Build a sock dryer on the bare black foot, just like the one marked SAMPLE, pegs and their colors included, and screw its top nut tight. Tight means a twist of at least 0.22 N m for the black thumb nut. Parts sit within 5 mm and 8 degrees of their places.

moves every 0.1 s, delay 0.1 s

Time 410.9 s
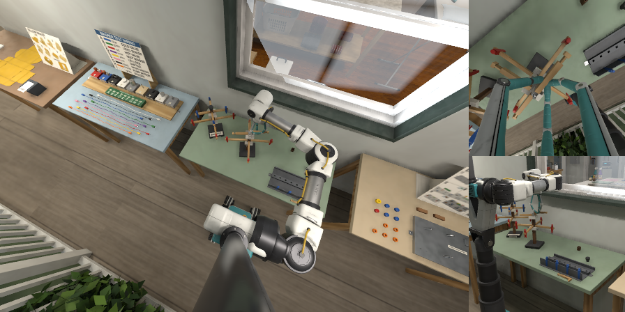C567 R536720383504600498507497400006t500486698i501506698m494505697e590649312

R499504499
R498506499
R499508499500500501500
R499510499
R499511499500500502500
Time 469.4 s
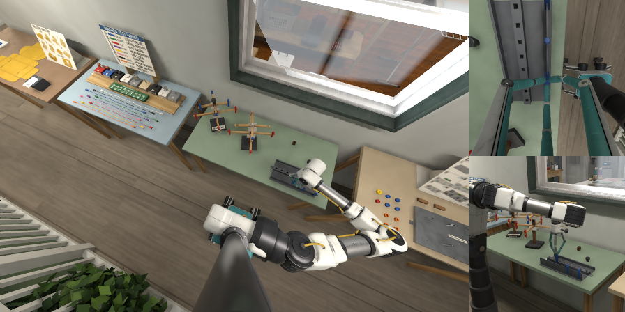C567 R601756312500600500420500440008t500491699i510506699m491505699e644667232

R476442544499494500500
R474440547499493500500
R473439548500493500500
R473440549500493500500
R472440549500493501500
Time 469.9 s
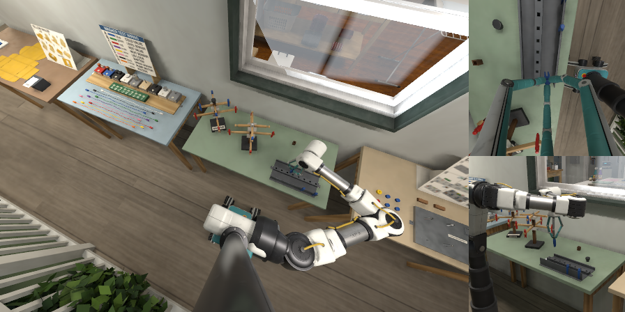C567 R593734328500600500425499434008t500491699i510506699m491506699e641662250

R472441549499493501500
R472442549499493501500
R471447551500493500500
R470454554500493500500t500509497i485493494e469477554
R468463558501493500500e465479553
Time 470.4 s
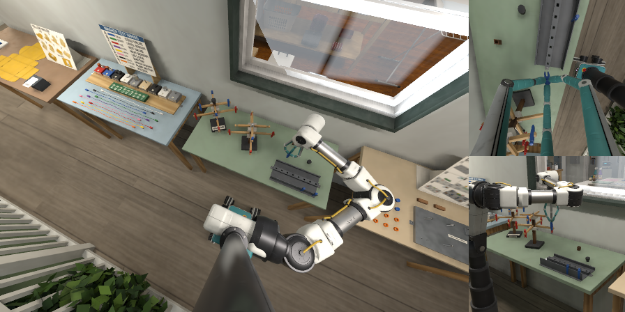C567 R584714345499600499431498428008t500491699i510506699m491506699e633653272

R466473561500493500500e460482553
R464483565501493500500
R462490567501493500500
R462495569501493500500
R462497569501493500500
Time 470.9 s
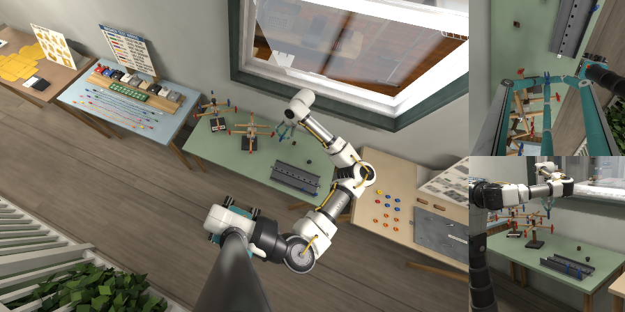C567 R570702370498600498439497421008t500491699i510506699m491506699e616647294

R465499563501494500500
R470499554501495500500
R478499540501496500500
R485499526
R491499515
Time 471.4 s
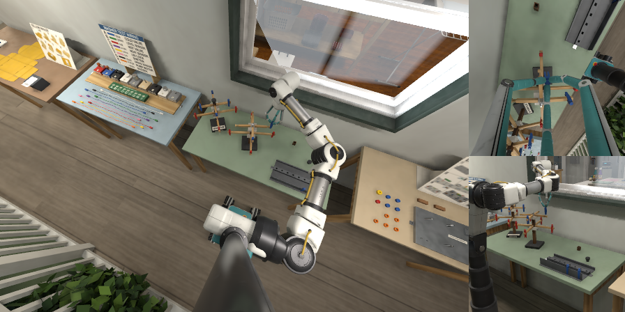C567 R558702393498600497445496416008t500491699i510506699m491506699e593644310

hold
R498499503
R498499501501499500500
hold
hold
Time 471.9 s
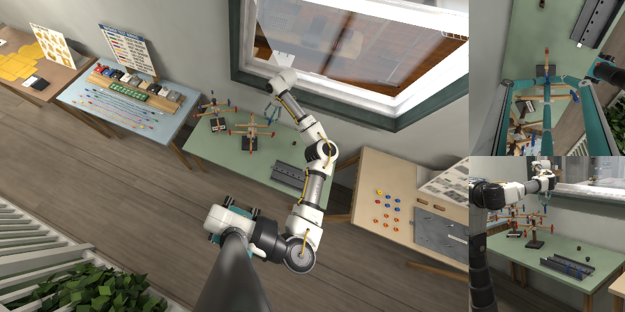C567 R556702397498600498446497416008t500491699i510506699m491506699e588644312

hold
R500504500498500501500
R501509501496499502500
R501511501
R500511501
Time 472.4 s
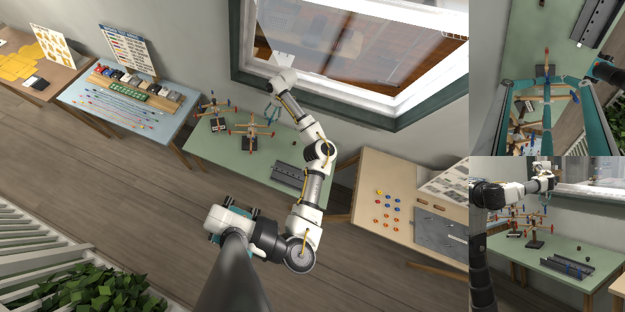C567 R556703398496600496447495415008t500491699i510506699m491506699e586644313

R499510500
R498511499
R497515499e500506499
R497520499
R497523499
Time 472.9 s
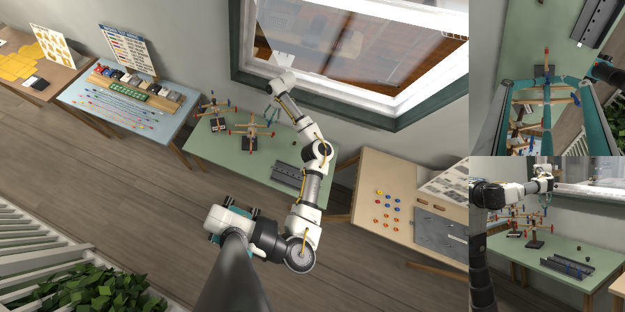C567 R556709398496600495448493415008t500491699i510506699m491506699e585647313

R497523499
R498519499
R498513499
R498507499
Rt500508497m516493493
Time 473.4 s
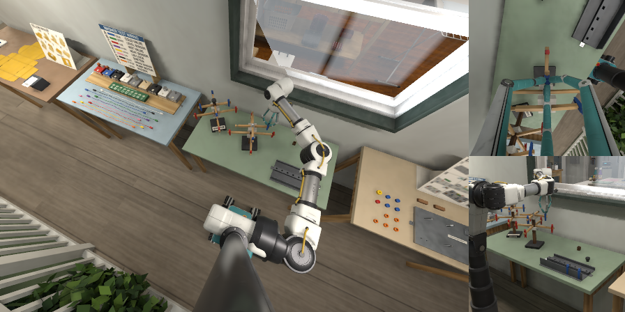C567 R556717398496600495448493415008t500491699i510506699m491506699e585651313

hold
hold
hold
hold
R498499499500500501500
Rt500504498i493496497m508497497
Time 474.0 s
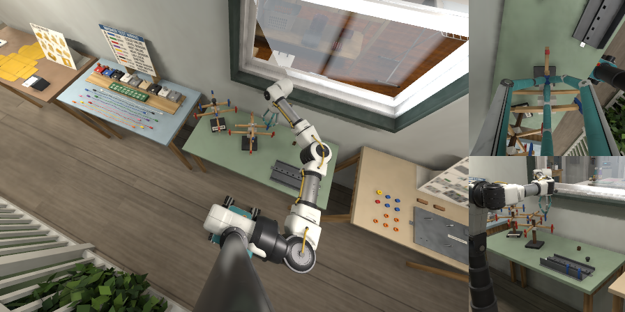C567 R556717398496600495448493415008t500491699i510506699m491506699e586651313

Rt500501500i500500501m500500501
Rt500499500i501501500m499501500
Rt500498500i501501500m499501500
Rt500498500i501501499m498501499
Rt500497500i502501500
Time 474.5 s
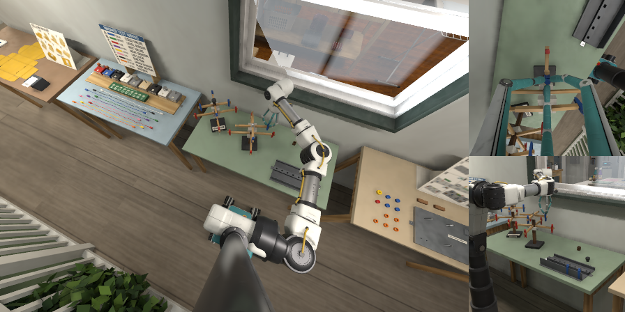C567 R556717398495600495448493415013t500489699i512507700m490507699e586651313

Rt500492500i506503500m494503500
Rm494503500
Ri503502500
Rm498501500
Rt500499501
hold
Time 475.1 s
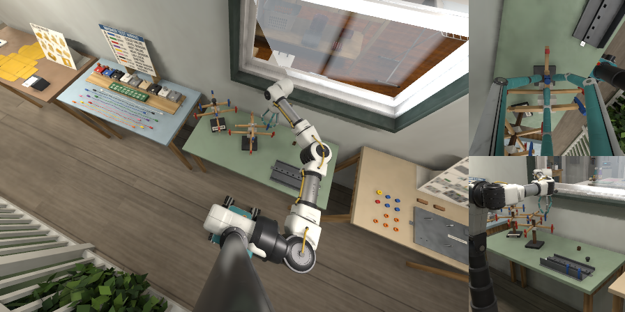C567 R556717398495600495448493415028t500480700i517510699m483510699e586652313

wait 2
R499493499
R499486500
R499475500
R499468500
R499472499
R499482499
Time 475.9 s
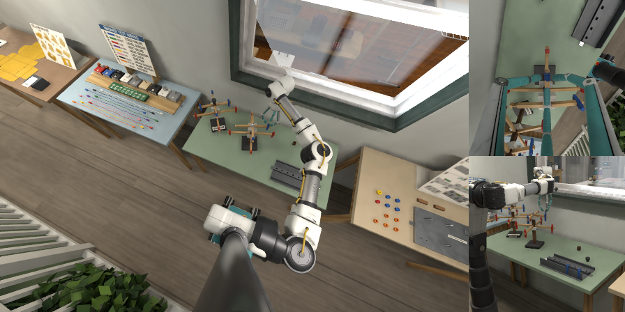C567 R556712398495600495448493415028t500479700i517510699m483510699e585649313

hold
hold
hold
hold
hold
hold
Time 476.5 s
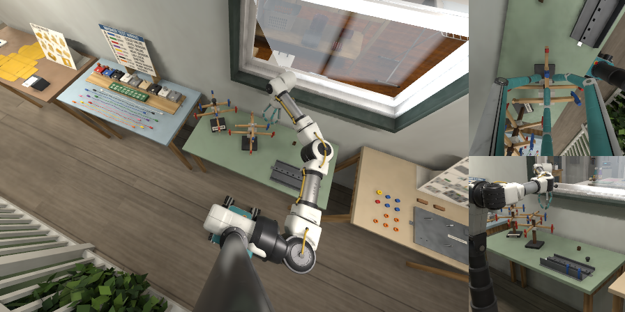C567 R556708398495600495448493415028t500479700i517510699m483510699e585647314

B508506500
B520515500
B531523500
R494502505499500499500 B533525500
B527521500
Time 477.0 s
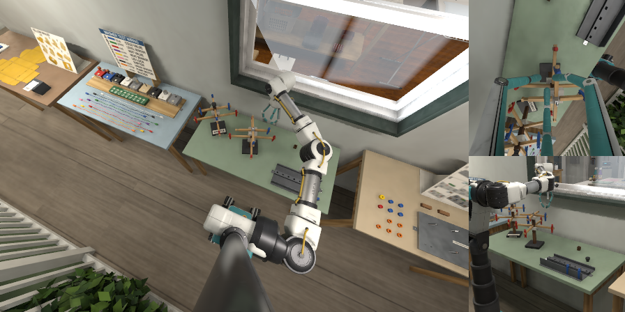C567 R554708399494600495448493415028t500479700i517510699m483510699e581647313

B515511500
hold
hold
hold
hold
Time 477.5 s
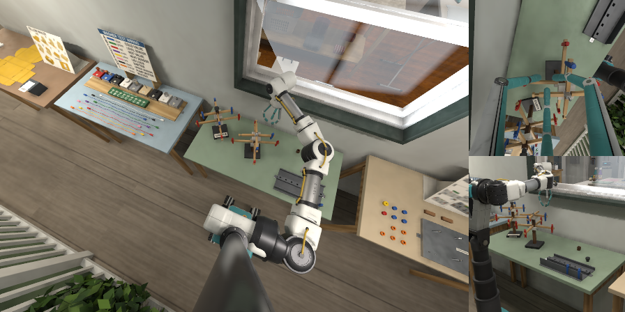C567 R557707398495600495448493415028t500479700i517510699m483510699e587647313

hold
hold
hold
hold
hold
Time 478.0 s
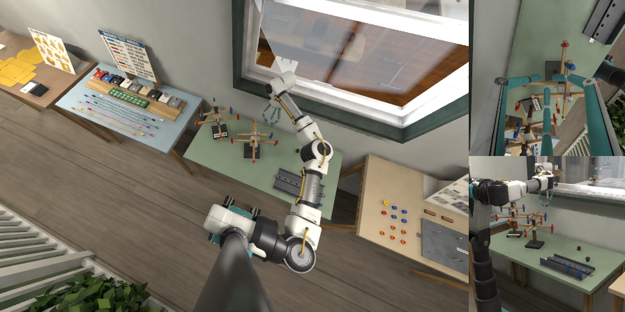C567 R556708398495600494448493415028t500479700i517510699m483510699e584647314

hold
R502499494500503500500t500499500i502501500m498501501
R505499488500508499500t500498500
R511499477500516499500m498501500
R519499466499525498500
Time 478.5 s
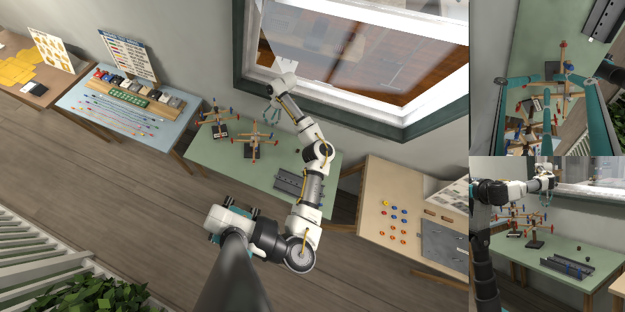C567 R557708396495600495444493417031t500478700i519511699m481511700e587647313

R527499452499535498500
R533499442498542498500e564510459
R537499435498547498500e566507452
R538498432498550498500
R538499431498551498500
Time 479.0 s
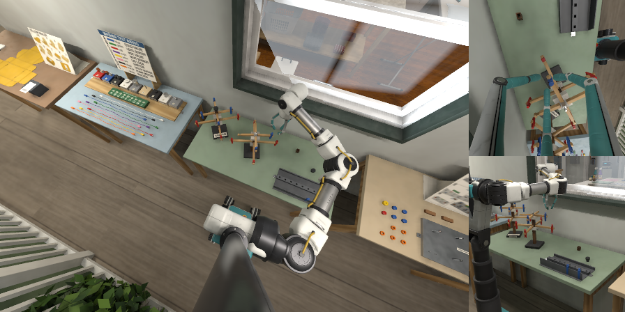C567 R569708378496600496411495454033t500478700i519511700m481512699e608650300

R538499431498552497500
R538501431498552498500
R538503432498552498500
R537509434498551498500e540504434
R536516436498551498500e534505435
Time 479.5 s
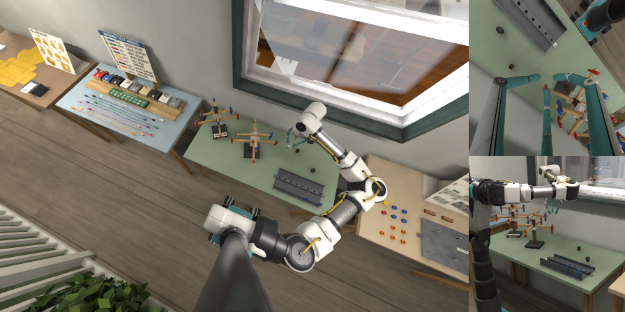C567 R584708352497600498402497521033t500478700i519511700m481512699e630653278

R534525439498551498500e529507435
R532532442498552498500
R531539444498552498500
R530545446499552499500
R530548447499551499500
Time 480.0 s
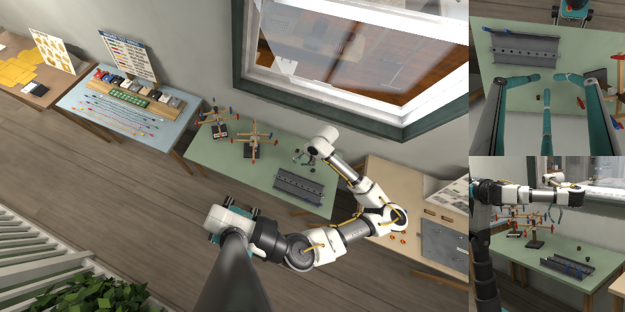C567 R598720330498600498438500579033t500478700i519511700m481512699e641656253

R530549447500551498500
R529550447500551498500
R529550447500552498500
R529550447500552499500
R530549447500551499500
